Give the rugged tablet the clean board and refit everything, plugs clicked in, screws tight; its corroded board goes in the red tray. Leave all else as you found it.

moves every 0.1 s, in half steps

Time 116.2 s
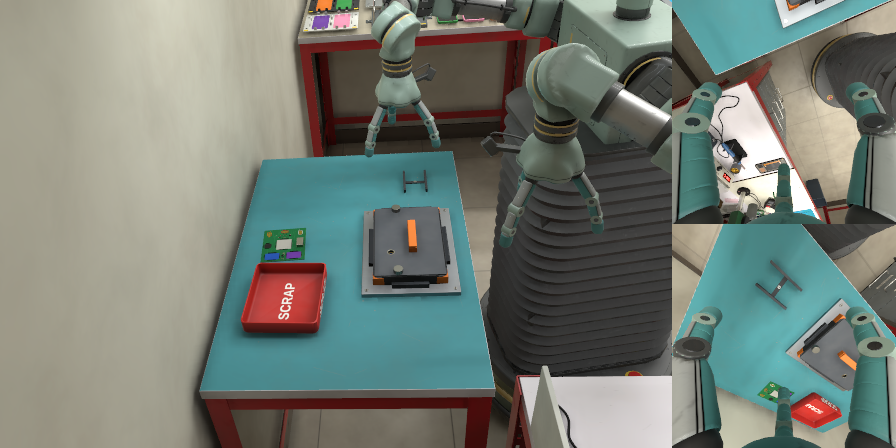C539 R523671534500600500512500401142t500418647i571541647m429541647e539618602 L572656438500600500488500599142t500582647i571459647m429459647e627621403

R501498503 L501496503
hold
hold
L504498502
hold
R504496502
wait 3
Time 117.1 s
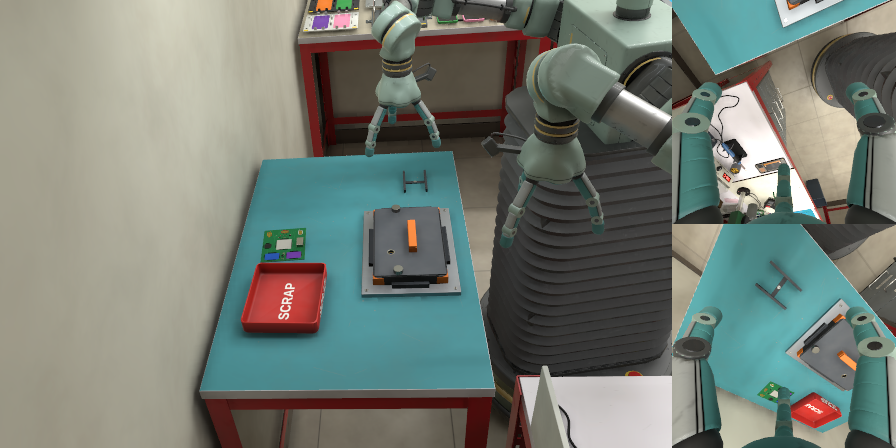C539 R523671534500600500512500401142t500418647i571541647m429541647e539618602 L572656438500600500488500599142t500582647i571459647m429459647e627621403

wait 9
Rt500501500i499500500m501500500 L501496503t500499500i499501500m501501500
Rt500509500i492496500m508496500 Lt500491500i492505500m508505500
R501496503t500512500i490494500m510494500 L501494503t500488500i490506500m510506500
Rt500511500i491494500m509494500 Lt500489500i490506500m510505500
Rt500508499i491495499m509495499 Lt500492500i491505500m509505500
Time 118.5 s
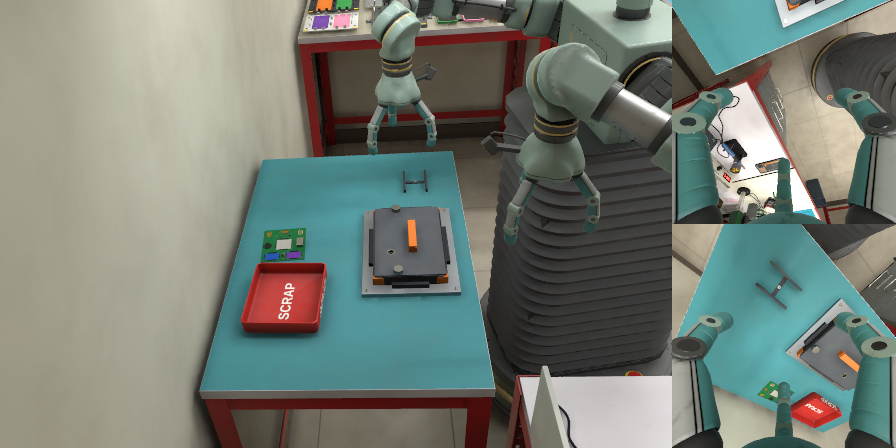C539 R523671534500600500512500401122t500431647i560534647m440534647e539618602 L572655438500600500488500599122t500569647i560466647m440465647e627621403

R504496502t500506500i491495500m509495500 Lt500494500i490505500m510505500
Rt500505500i491495500m509495500 Lt500495500i490505500m509506500
Rt500506500i490494500m510494500 Lt500495500i490506500m509506500
Rt500507500i490494500m510494500 Lt500493500i490506500m510506500
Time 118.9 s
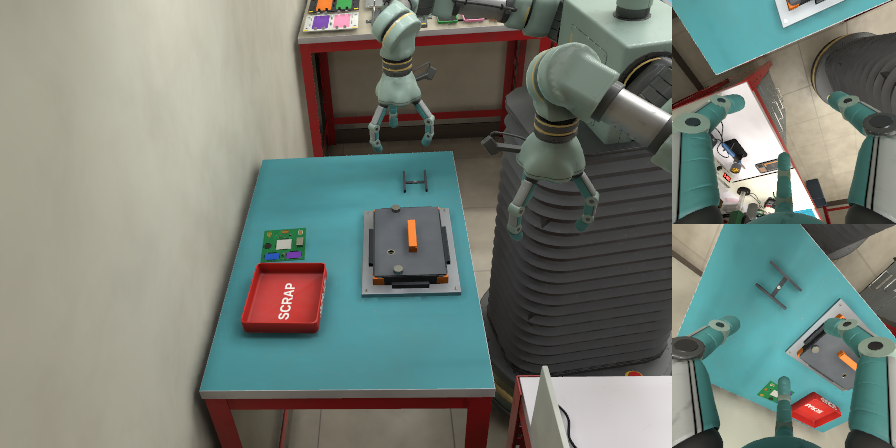C539 R523671534500600500512500401099t500439647i548528647m452528647e539618602 L572655438500600500488500599099t500562647i548472647m451472647e627621403

Rt500508500i490494500m510494500 Lt500492500i490506500m510505500
Rt500508500i490494498m510494498 Lt500492499i490506497m510505498
R503496504t500508500i490494494m510494494 L504494505t500492500i490506493m510506494
R504496505t500508500i490494490m510494490 Lt500491500i490506489m510506490
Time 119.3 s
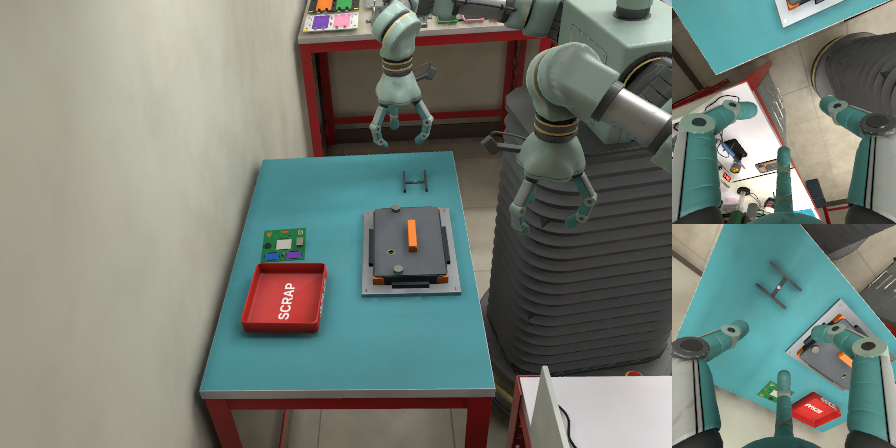C539 R523671534500600500512500401072t500449647i535520643m465520643e539618602 L572655438500600500488500599072t500552647i535480642m465480643e627621403

Rt500508500i489494488m511494488 Lt500491500i489506489m511507488
R503496504t500512494i490494492m510494492 Lt500488494i490506493m510506492
Rt500512490i491495495m509495495 Lt500488489i491505496m509505495
Rt500512488i492495499m508495499 Lt500488487i492505498m508505498
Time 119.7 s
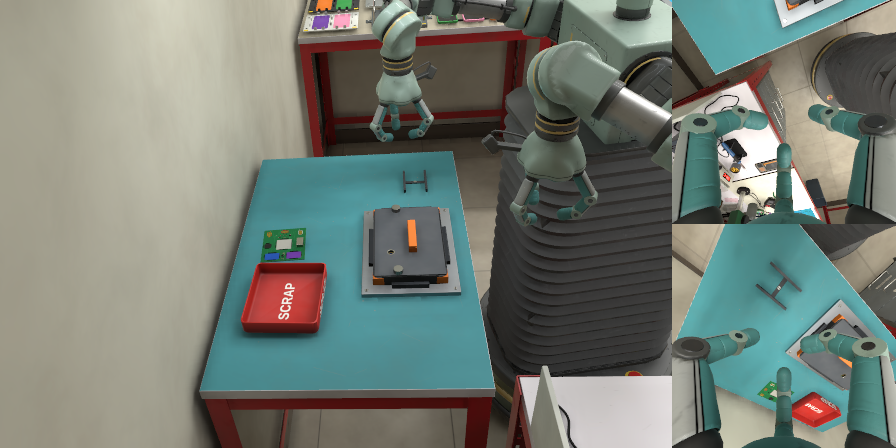C539 R523670534500600500512500401044t500463639i523513633m477513633e539618603 L572655438500600500488500599044t500536639i523487633m477487633e627621403

Rt500511491i495497499m505497499 Lt500489491i495503499m505503499
Rt500509495i495497500m505497500 Lt500491496i496503500m505502500 B501502498
Rt500507498 Lt500494499i497502500m504502500 B506511493
Rt500505500 Lt500495500 B514523486
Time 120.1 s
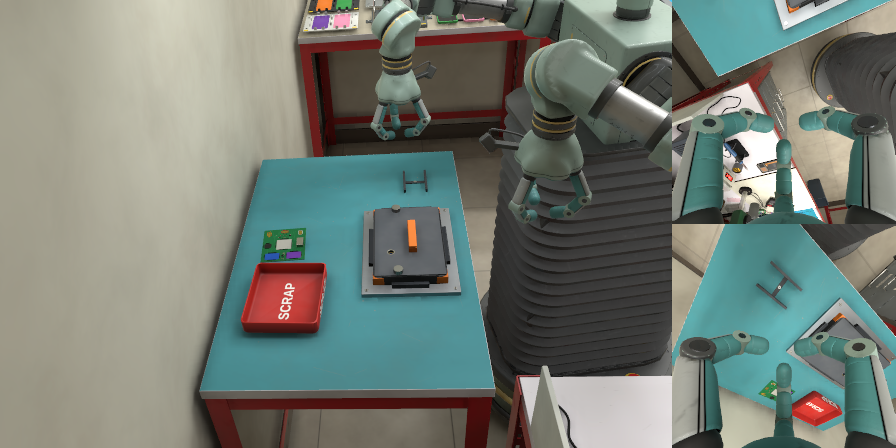C539 R522670534500600500510500401028t500474633i518510633m482510633e539618602 L570654438500600500489500599028t500526633i518490633m482490633e625621401

Rt500504500 Lt500496500 B522535479
Rt500503500 B527543473
Rt500504498i495497497m505497497 Lt500495498i495503497m505503497 B531549469
Rt500502500i499500500m501500500 Lt500498500i500500501m499500500 B532551468
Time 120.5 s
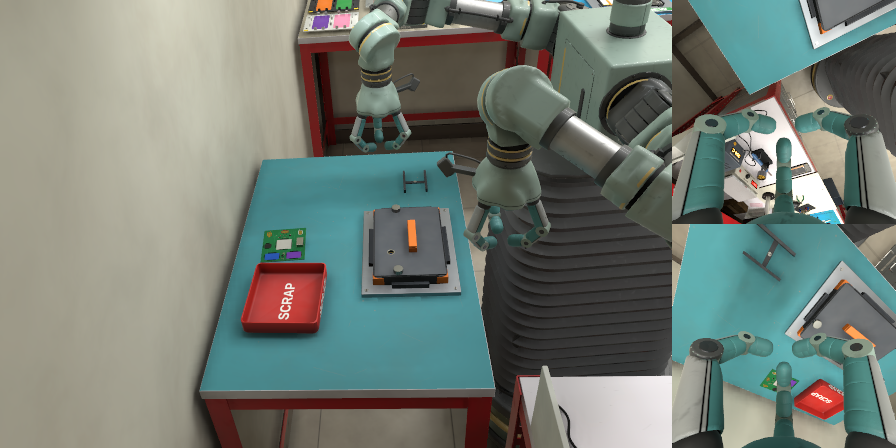C539 R510671522500600500502500400021t500479632i515509632m485509632e534618591 L550655422501600500498500600021t500521632i515492631m485491631e605621385

Rt500503499i496498498m504498498 Lt500497499i496502498m503502498 B531548469
Rt500501501i502501501m498501501 Lt500499501i502499501m498499501 B527542473
Li502499501 B521534478
B514524485
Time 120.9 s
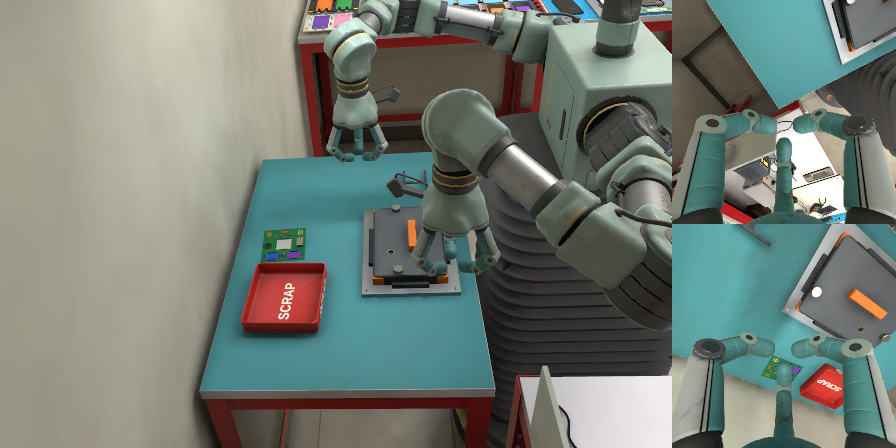C539 R500671514500600500494500400022t500480633i516509632m484509632e529618581 L531655412501600500505499600021t500519632i516491632m484491632e582621369

Lm499499501 B507511493
hold
hold
hold
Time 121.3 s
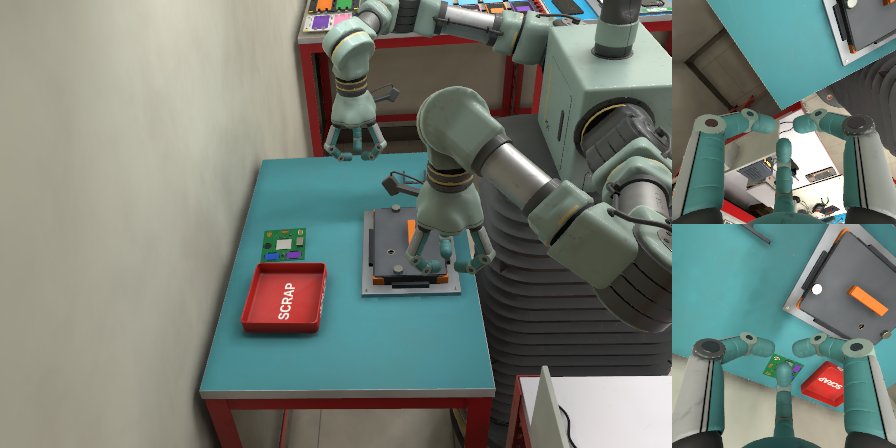C539 R500670515500600500494500400022t500480633i516509632m484509632e528618579 L531655412500600500506500600022t500519633i517491633m484490632e578621367

hold
hold
hold
hold
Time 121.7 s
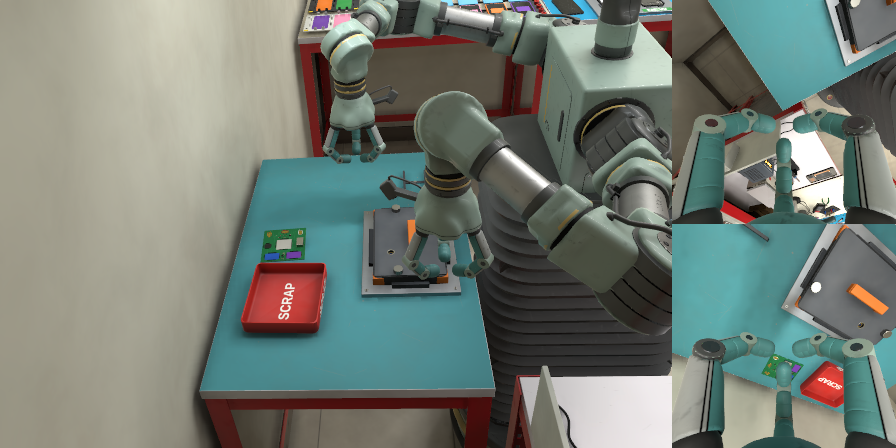C539 R499671514500600500494500400022t500480633i516509632m484509632e527618578 L530655411501600500506499600022t500519633i517491633m484490632e578621366

hold
hold
hold
hold
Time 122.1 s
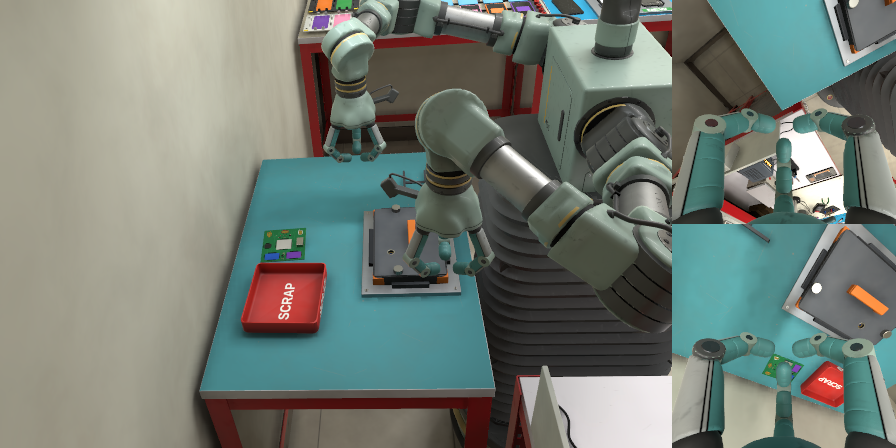C539 R499670514500600500494500400022t500480633i516509632m484509632e528618579 L530655411500600500506500600022t500519633i517491633m484490632e578621367

R522518493500496500500 L495512522500524500500
R541540485500492500500 L488528546500552500500
R567570474500488500500 L477550576500586500500
R582586468500484500500 L470564595500610500500
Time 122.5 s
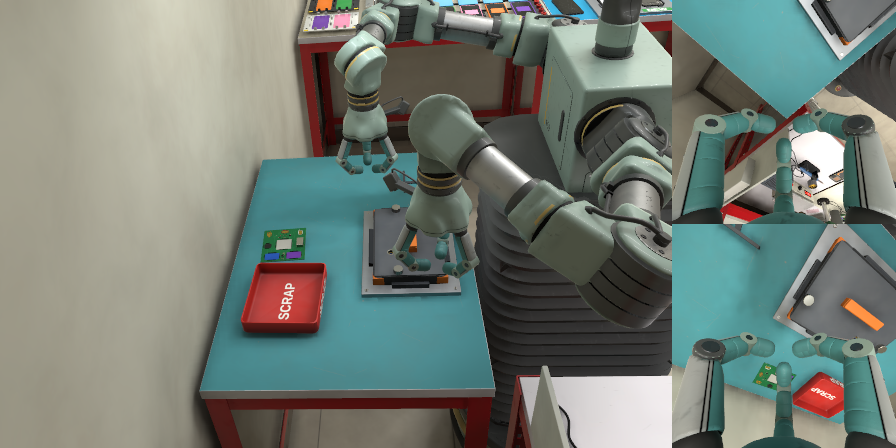C539 R505676512500600500497500400022t500480633i516509632m484509632e527622579 L528659417501600500530500595022t500519633i517491633m484490632e574620368

R580582467500484500500 L468572607502624501500
R566566473498488499500 L466576611502630501500
R542538483 L468576612502632501500
L468576612502632501500
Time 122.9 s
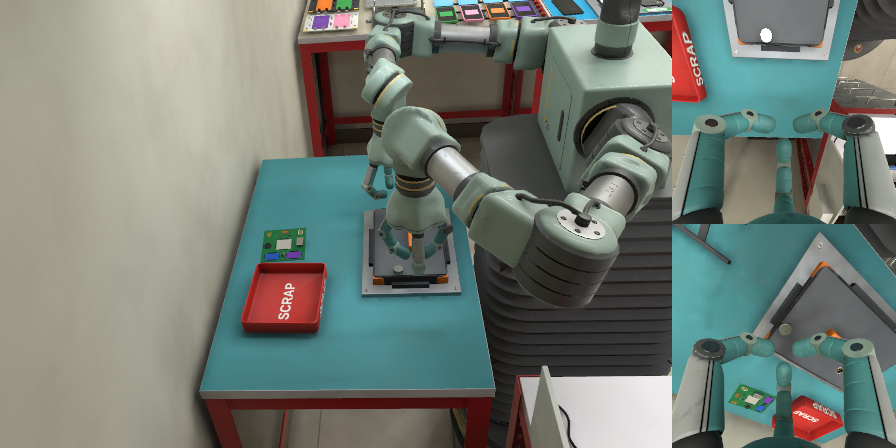C539 R516689507500600500505500400022t500480633i516509632m484509632e525631576 L522673435501600500587500549022t500519633i517491633m484490632e559620376

R509504500500498500500 L468576612502632501500
L468574607502626501500
L473564592502608501500
L479548572502586501500
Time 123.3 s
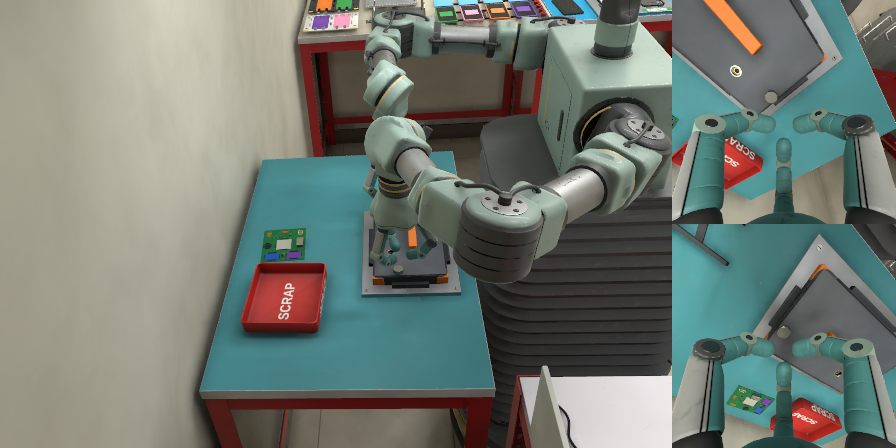C539 R517690507500600500506500400022t500480633i516509632m484509632e525631576 L516686453501600500597499477022t500519633i517491633m484490632e543622389

R502496501 L489528544501554503500
L496512521
hold
hold
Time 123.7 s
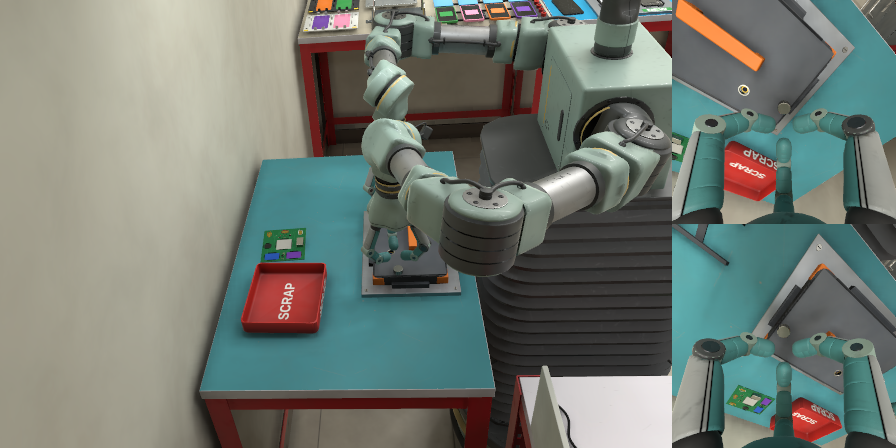C539 R517690506500600500506500400022t500480633i516509632m484509632e525631576 L514690459500600500589500454022t500519633i517491633m484490632e539623393

hold
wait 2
R506512505500506500500 L504510505500498500500
R510526507500510500500 L507526504500496500500
R512538508500512500500 L511538505
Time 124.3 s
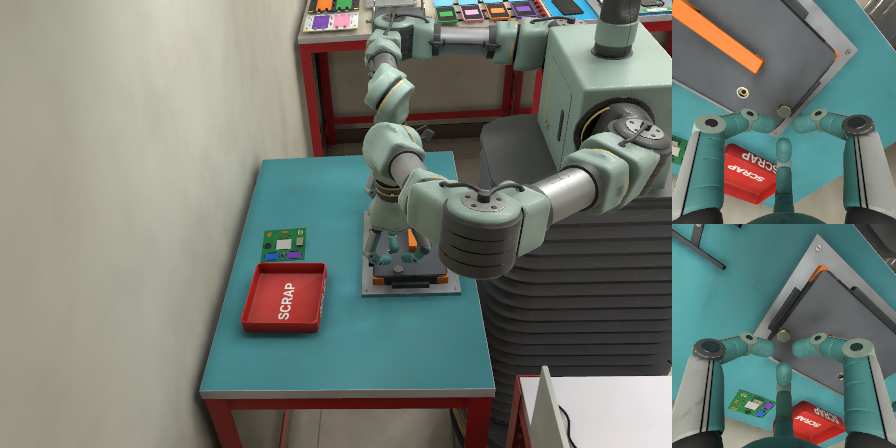C539 R518692507500600500502500400022t500480633i516509632m484509632e525633576 L515692459500600500590500456022t500519633i517491633m484490632e538624393

R512542506499512502500 L511542505500496500500
R511538505499510502500 L509538505
R507532504 L505532503
R504522502500502500500 L503522504
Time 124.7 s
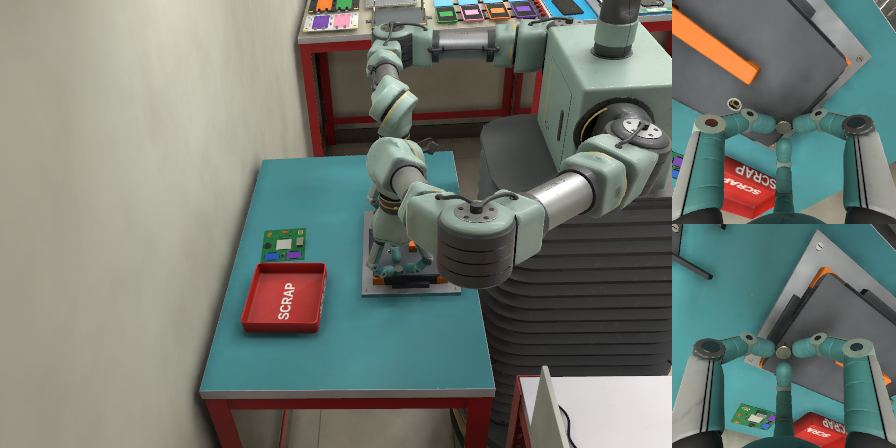C539 R519698508500600500497500400022t500480633i516509632m484509632e525638577 L516699459500600500590500457022t500519633i517491633m484490632e538628393

R502514501 L502514501
R502508501 L501506503
hold
hold
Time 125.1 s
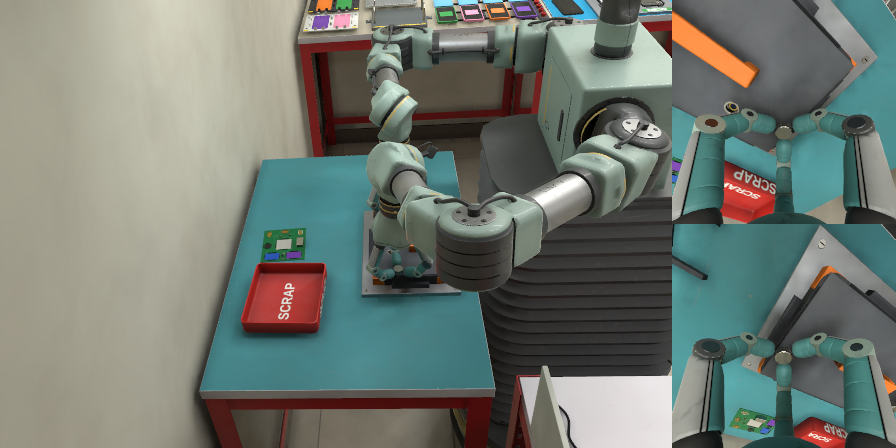C539 R519701508500600500497500400022t500480633i516509632m484509632e525640577 L516701459500600500590500457022t500519633i517491633m484490632e537630394

hold
Rt500505500i497498500m503498500 Lt500496500i496502500m503502500
R504496502500498500500i496498500m504498500 L502498501500498500500t500495500m504503500
R502496501500492500500t500505500i496498500m504498500 L502498501500492500500t500495500i495502500
R502496501500482500500t500500499i499500499m501500499 L502498501500482500500t500499499i498501499m501501499
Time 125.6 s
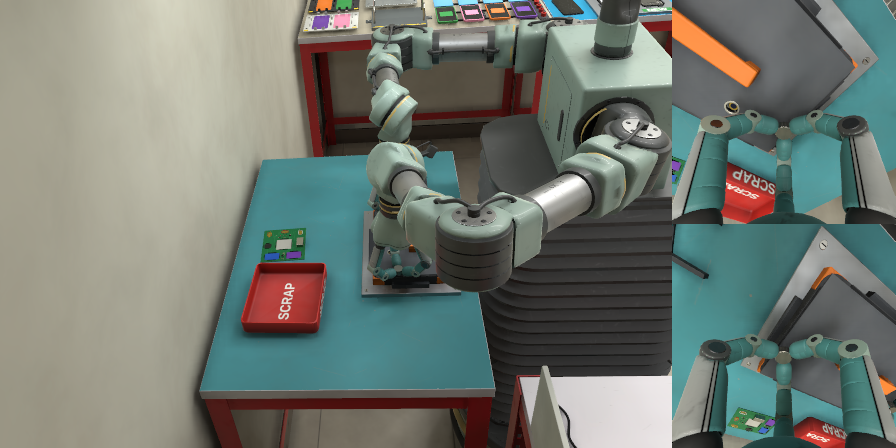C539 R519701508500600500500500400015t500485633i513508632m486508633e525640577 L516701459500600500591500459015t500515633i514492633m487492633e537630394

R504498502500462500500t500501498i497498498m504498497 L502498501500462500500t500497497i495503496m505503496
R504498502500440500500t500503497i495497496m506497495 L502498501500440500500t500494496i491505493m508505494
R504498502500412500500t500503498i497498497m505498496 L502496501500412500500t500493495i490506492m509505493
R504496502500390500500i497498497m506497496 L504496502500390500500t500494496i490505493
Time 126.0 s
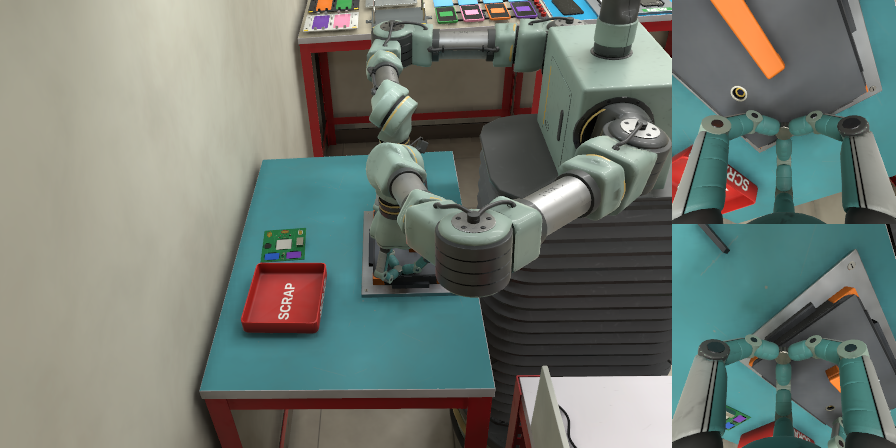C539 R519701508500600500529500404014t500485631i512507631m486507632e525637577 L516701459500600500599500488013t500515632i513493632m488493631e537632393

R502496501500376500500t500503498i496497497 L504496502500376500500m508505494
R502496501500370500500t500504498i495497497m507497496 L504494502500370500500i491505494
R501496503498368499500i494497496m508496495 L502494501500368500500
R504496502498368499500t500505497i493496496m508496495 L502494501500368500500
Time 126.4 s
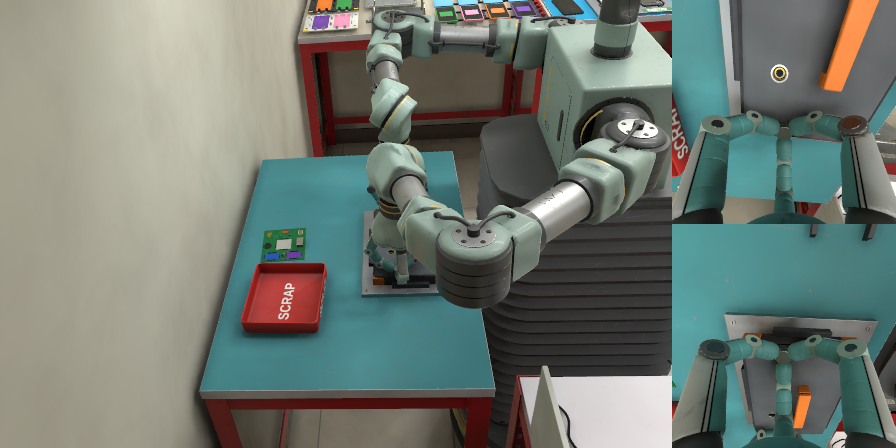C539 R519701508500600500591500458013t500485631i512507631m487507631e525631577 L516701459500600500575500566013t500515631i512493632m488493631e537636393

R504496502500368500500t500506497i492496495 L502496501500368500500
R504496502499368502500 L501496503500368500500
R504496502500368500500 L503496504500368500500
R504496502500368500500m508496494 L504496502500368500500
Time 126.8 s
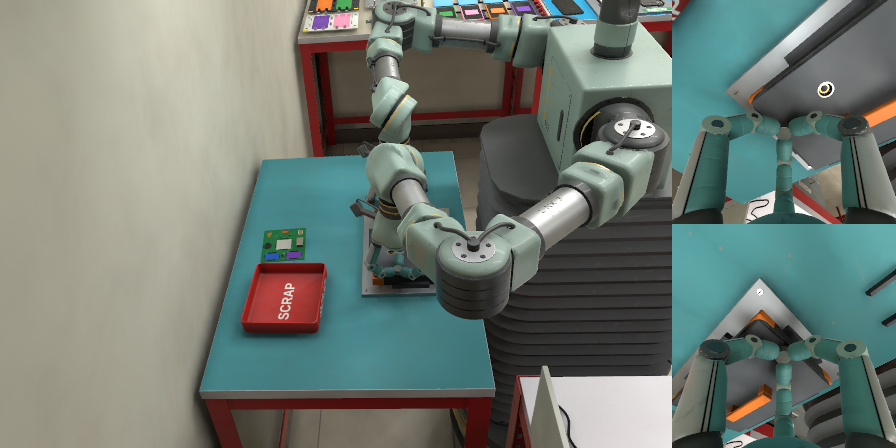C539 R519701508500600500594500534013t500485631i512506631m487507631e525626576 L516701459500600500507500600013t500515631i512493632m488493631e537641393

R502496501500368500500 L504496502500368500500
R504496502500368500500 L504496502500368500500
R504496502500368500500 L504496502500368500500
R504496502500368500500 L504496502500370500500
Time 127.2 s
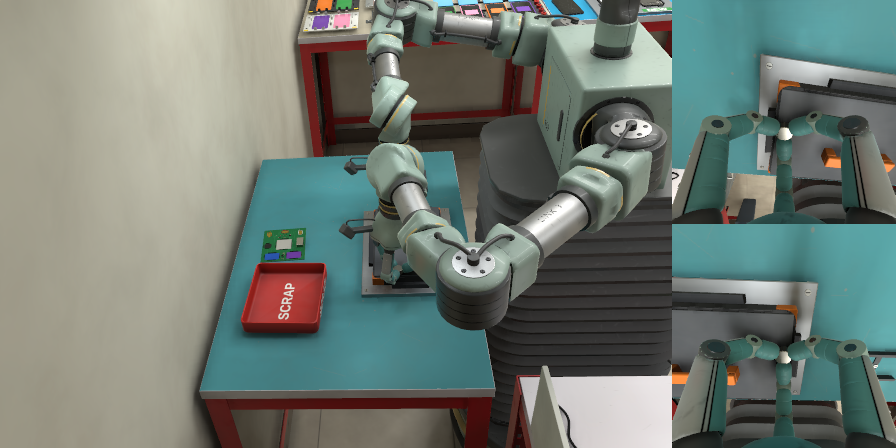C539 R518701508500600500543500590013t500485631i512507631m487507631e526622574 L516701459500600500435500576013t500515631i512493632m488493631e538646393

R504496502498370499500 L502496501500370500500
R504496502498370499500 L502496501500368500500
R504496502500368500500 L502496501500368500500
R504498502500368500500 L502496501500368500500
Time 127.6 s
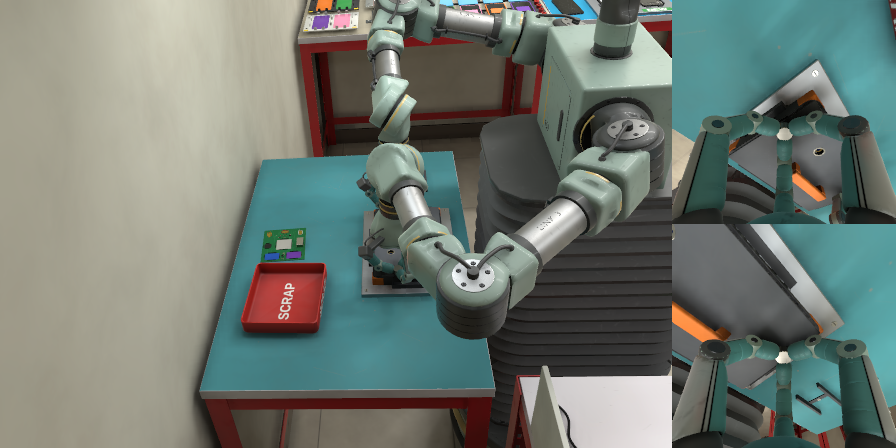C539 R518701508500600500468500595013t500485631i512507631m487507631e526618573 L516701459500600500400500509013t500515631i512493632m487493631e538651393

R504498502500368500500 L502496501500368500500
R504498502500368500500 L502496501500368500500
R505496503500368500500 L502496501500368500500
R505498503500368500500 L502496501500368500500e499520506
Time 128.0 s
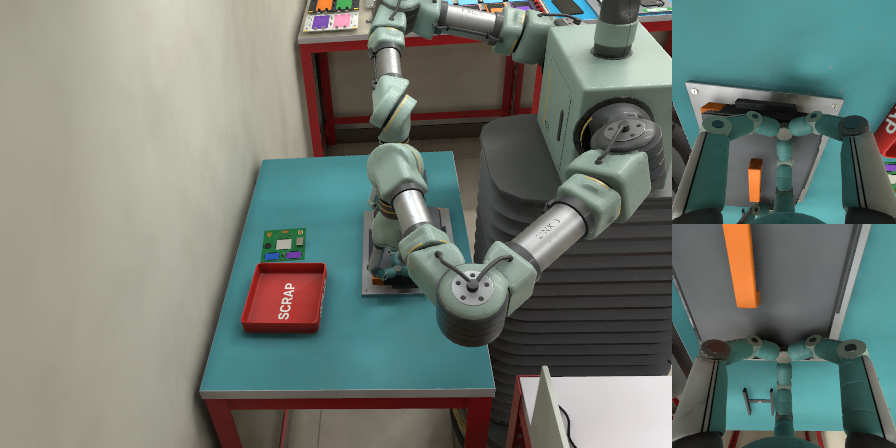C539 R519701507500600500410500545013t500486631i512507631m487508631e527615572 L516701459500600500423500436013t500515631i512493632m487493631e538657395

R503498504500368500500 L502496501500368500500e499512506
R503498504500368500500 L504496502500368500500e499502502
R503498504500368500500 L502496501500368500500e498500504
R503498504500376500500 L502496501500376500500e498504504
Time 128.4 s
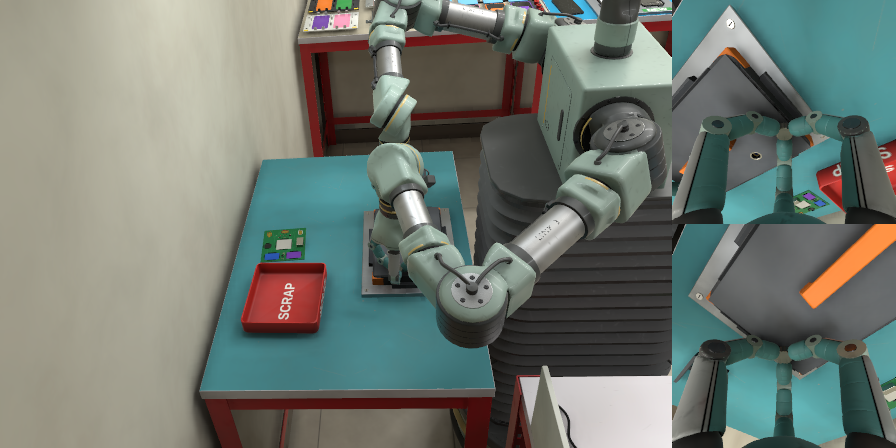C539 R519701507500600500402500478013t500486631i512507631m487508631e528613571 L516701460500600500480500402013t500515631i512493632m487493631e538658395

R503498504500412500500 L502496501500412500500
R503498504500454500500
L503496499500484500500
hold
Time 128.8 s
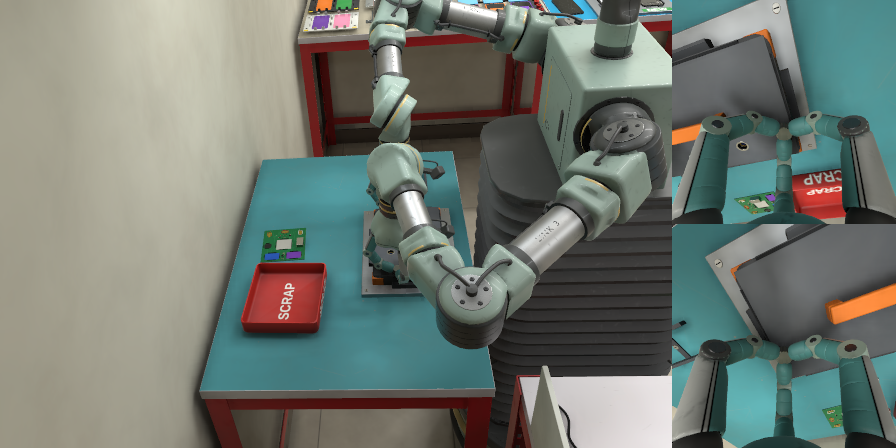C539 R519701507500600500418500443013t500486631i512507631m487508631e528612571 L516701460500600500519500402013t500514631i512493632m487493631e538659396

hold
hold
L502498501500500500500
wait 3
Rt500503498i495497497m505496497 L502496501t500497498i495504496m506503497
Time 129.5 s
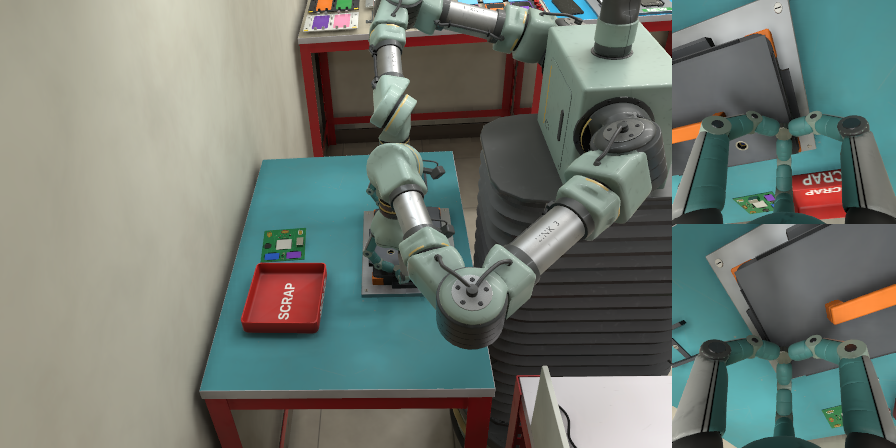C539 R519701507500600500418500442013t500486631i512507631m487508631e528612571 L516701460500600500521500402013t500514631i512493632m487493631e538659396

Rt500501500i499499500m501499500 L504496502500506500500t500499500i499501500m501501500
R501496503500510500500t500499500i501501500m499501500 L504496502500512500500t500501500i501499500m499499500e498482495
R501496503500520500500t500497500i502501500m498501500 L504496502500520500500t500503500i502499500m498499500
R501496503500540500500m498501499 L502496501500540500500m498499499
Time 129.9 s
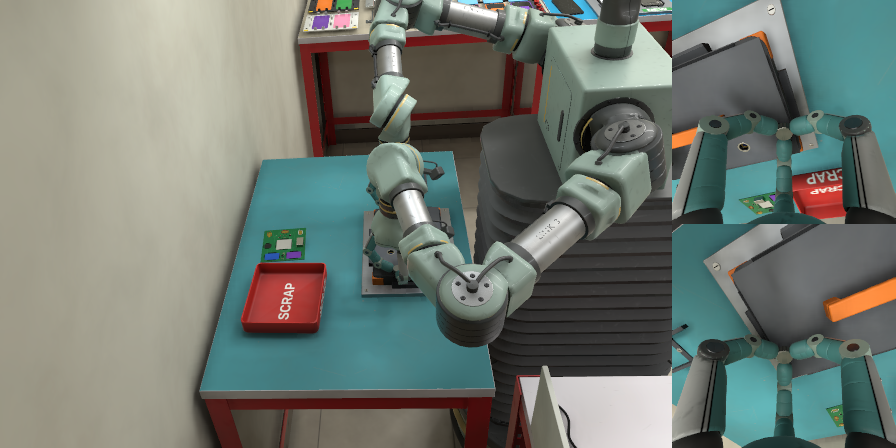C539 R519701508500600500414500448017t500484632i514508631m486509632e528612571 L516701459500600500513500401017t500517632i514492632m485492632e538657395

R502496501500560500500i501501500 L502496501500562500500i502499500
R502496501500588500500t500499500 L502496501500588500500
R502496501499610502500 L504498502500610500500t500501500m499499500
R502498501499624502500 L501496503500624500500i501499500m499499501
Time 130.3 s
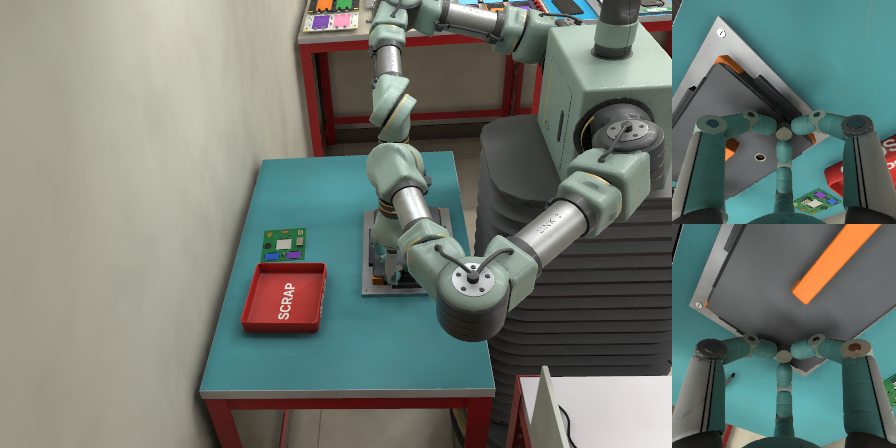C539 R519700508500600500400500498019t500483631i515509632m485509631e528613571 L516701459500600500461500408020t500518631i515491632m484491631e538653394

R504498502500630500500t500499500i501500500m500500501 L503496504499630502500t500501501
R504498502500632500500t500498501i502501501m499500501 L501496503499630502500t500501501i501500500
R502498501500632500500 L504498502500632500500
R502498501500632500500 L502498501500632500500
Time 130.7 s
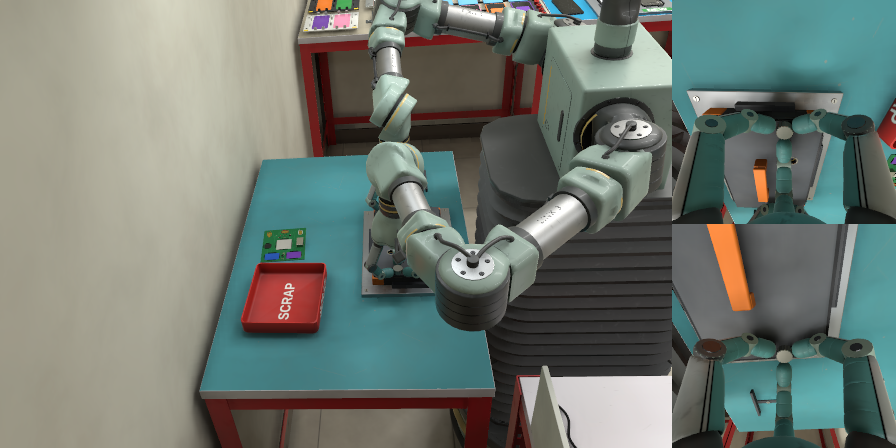C539 R519700508500600500427500569022t500481632i516509632m484509632e527615572 L516701460500600500408500461022t500519632i516491632m484491632e537647393

R502498501500632500500 L502498501500632500500
R502498501500632500500 L502496501500630500500
R504498502500632500500 L504496502500630500500
R503498504500630500500 L502496501499630502500
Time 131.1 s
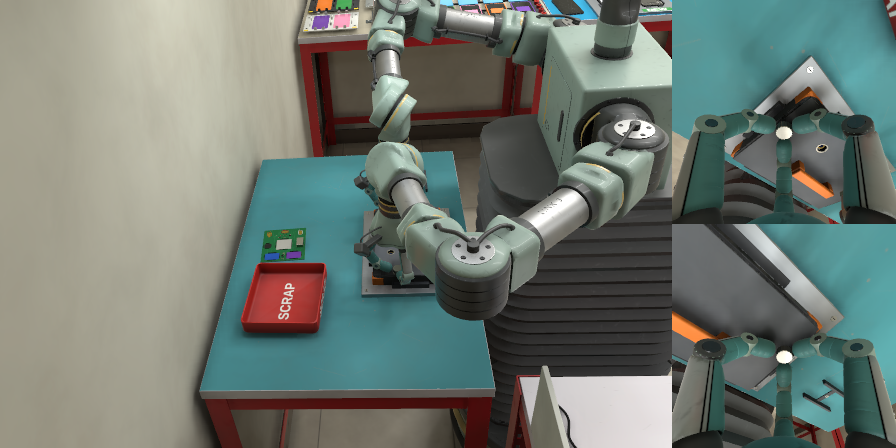C539 R519700507500600500496500600022t500481632i516510632m484509632e526618573 L516701460500600500407500537022t500519632i516491632m484491632e537641393

R503496504500630500500 L502498501499632502500
R502498501500632500500 L502498501500632500500
R502498501502632501500 L504498502500632500500
R502498501502632501500 L504496502500632500500
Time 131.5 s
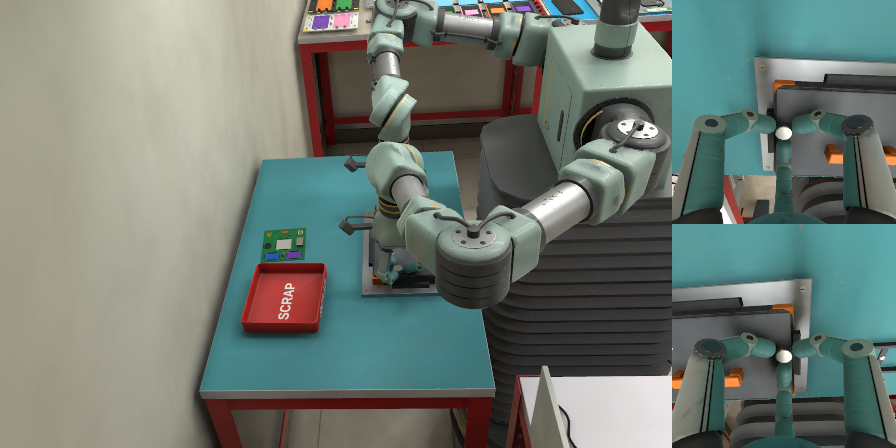C539 R519700508500600500567500574022t500481632i516510632m484509632e526622575 L516701459500600500460500592022t500519632i516491632m484491632e537636393

R502498501500632500500 L502496501500632500500
R504496502500632500500 L502496501500632500500
R504498502500632500500 L501496503500632500500
R504498502500632500500 L503498504500632500500
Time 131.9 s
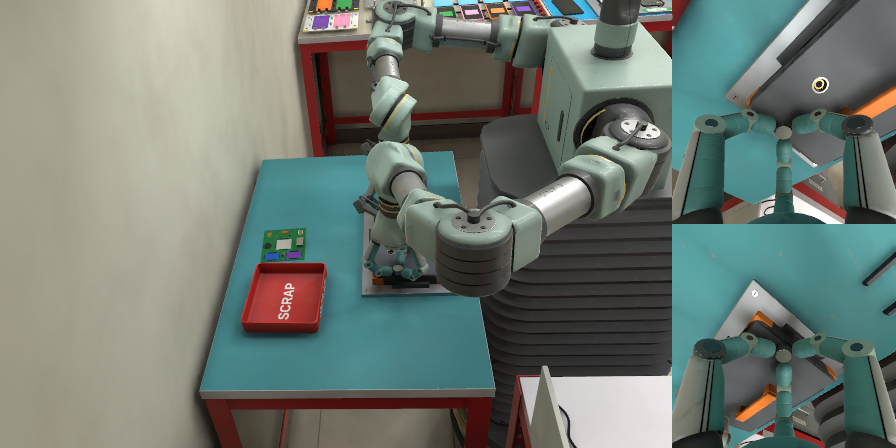C539 R519700508500600500600500505022t500481632i516510632m484509632e525626576 L516701459500600500536500593022t500519632i516491632m484491632e537632394

R502498501500632500500 L504498502500630500500
R502498501500632500500 L502498501500630500500
R502498501500630500500 L502496501500632500500
R501498503502630501500 L502496501500632500500
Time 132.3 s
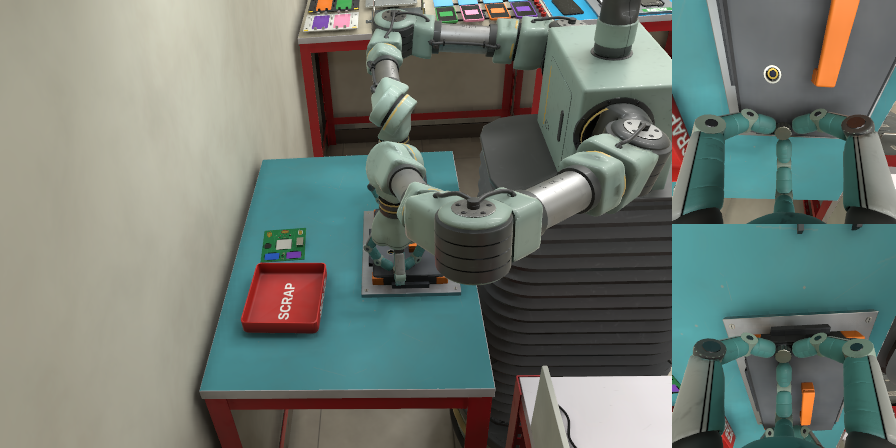C539 R519700507500600500575500434022t500481632i516510632m484509632e525631577 L516701459500600500591500542022t500519632i516491632m484491632e537627394

R501498503502632501500 L502496501500632500500
R504498502500632500500 L502498501500632500500
R504498502500624500500 L502498501500624500500
R504498502500588500500 L501498503500588500500
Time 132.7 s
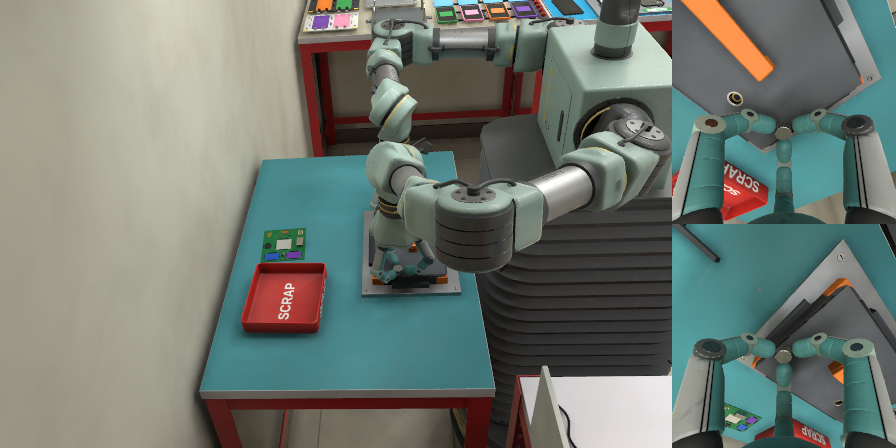C539 R519700508500600500518500402022t500481632i516510632m484509632e525637577 L516701459500600500597500476022t500519632i516491632m484491632e537624395

R502498501500548500500 L503496504500546500500
hold
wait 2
L502498501
Rt500505500i496498500m504498500 Lt500495500i496502500m504502500
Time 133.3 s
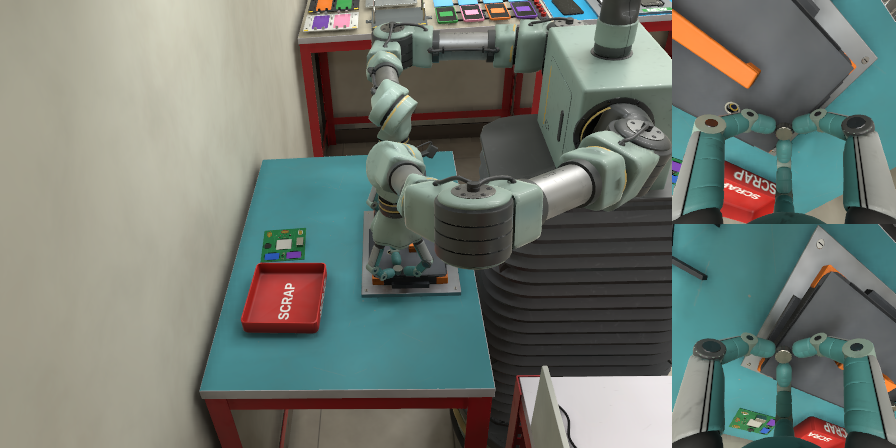C539 R519700507500600500497500400022t500481632i516510632m484509632e525638577 L516701460500600500590500457022t500519632i516491632m484491632e537623396

hold
R501496503500494500500t500505500i496498500 L502498501500496500500t500495500i496502500
R501496503500488500500t500500499i499499499m501499499 L504498502500488500500t500500499i499501499m501501499
R502498501500472500500t500503497i495497496m505497496 L504498502500472500500t500498498i497502497m504502497
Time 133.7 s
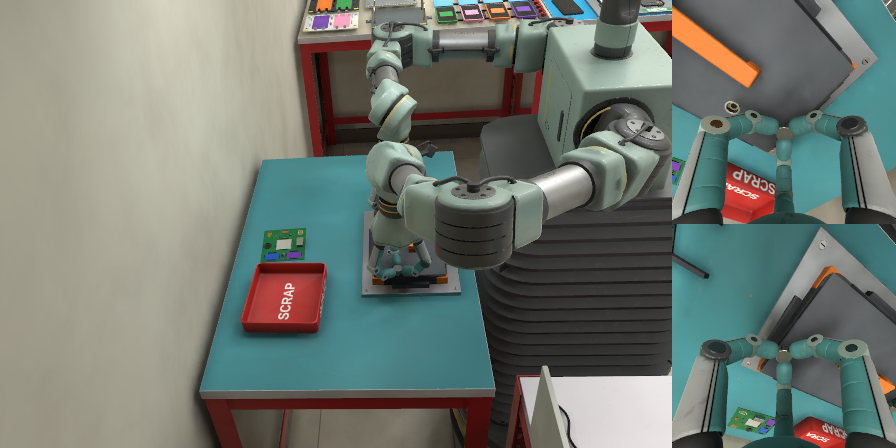C539 R519700508501600500498500400015t500485633i513508633m486508632e525638577 L516701460500600500591500458015t500515633i513492633m486492633e537623395

R502498501499452502500t500504496i494496495m506496495 L502498501500452500500t500496496i494503495m506504495
R504496502499426502500 L502496501500426500500
R504496502499400502500t500505498i494496496m506497497 L502496501499400502500t500496498i493503496m506505496
R504496502500382500500 L504496502499382502500i494503497
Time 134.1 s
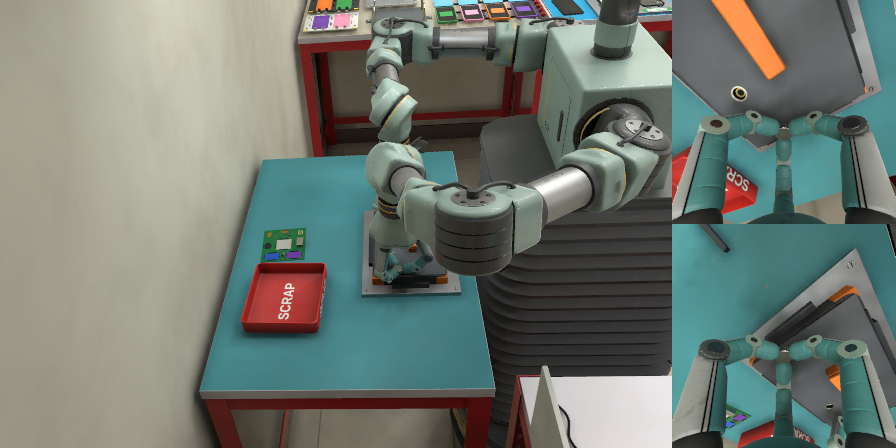C539 R519701508500600500537500407013t500485631i512507631m487507631e525635577 L516701459500600500600500496013t500514631i513493631m487492631e537625395

R504496502500372500500m507497496 L504496502500372500500t500496498i493503496m506505496
R504496502500368500500t500506497i493495495m508496495 L504496502500368500500t500495497i492504495m508505495
R502496501500368500500t500506496i492495494m509495494 L502496501500368500500t500494497i491504495
R504496502500368500500t500507496i491494494 L502496501500368500500i491505494m509506494
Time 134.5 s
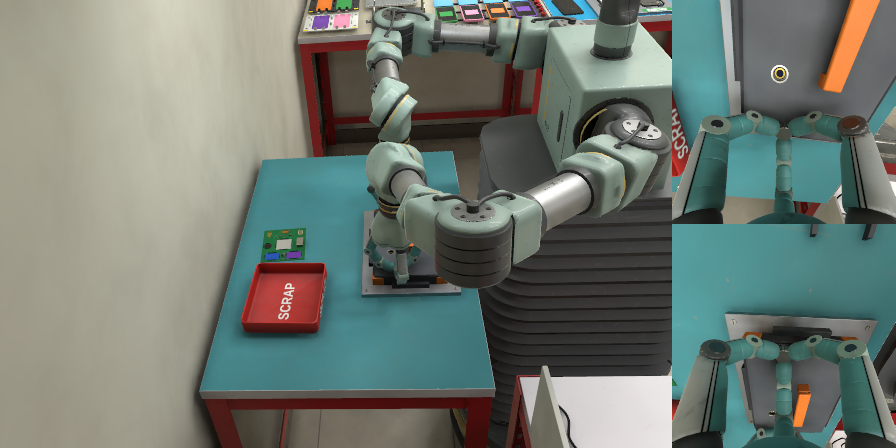C539 R519701508500600500586500450012t500486632i512507631m488507631e525629576 L516701459500600500581500559013t500514631i512493631m487493631e537629394

R504496502500368500500m509495494 L504496502500368500500t500494496
R504496502500368500500 L504496502500368500500
R504496502500368500500 L504496502500368500500
R504498502500368500500 L504496502500370500500
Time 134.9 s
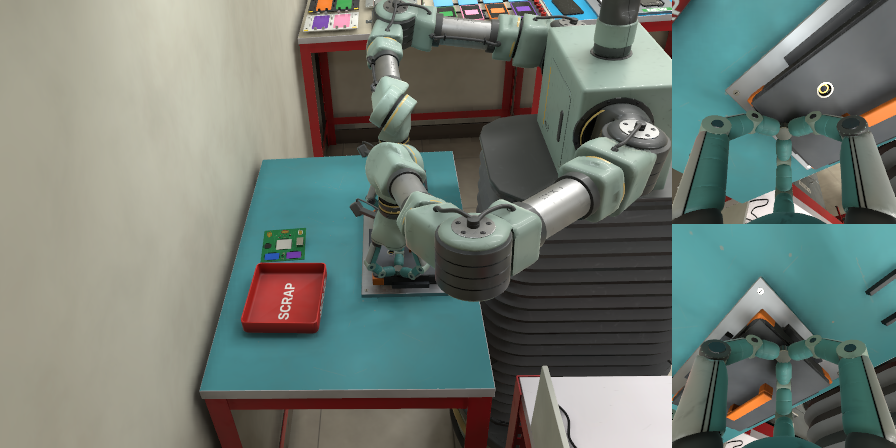C539 R519700508500600500594500534012t500486632i512507632m488507631e526624575 L516701459500600500507500600012t500514631i512493631m488493631e537634393

R504498502500368500500 L504496502500370500500
R504498502500368500500 L504496502500368500500
R504496502500370500500 L504496502500368500500
R504498502498370499500 L503496504500368500500
